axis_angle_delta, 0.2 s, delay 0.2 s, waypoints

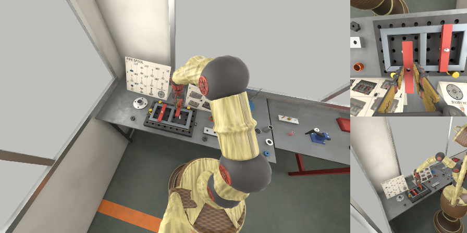R 558 201 142, 0 -7 -100, 18 98 -7, 28. Base. Camera 44 199 891, 49 3 -87, 7 -100 0

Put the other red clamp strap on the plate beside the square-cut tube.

position: -5.4 -0.9 -0.9; rotation: -0.85 0.53 -0.03 1.9; gripper: 1.5
base: 0.0 0.0 0.0
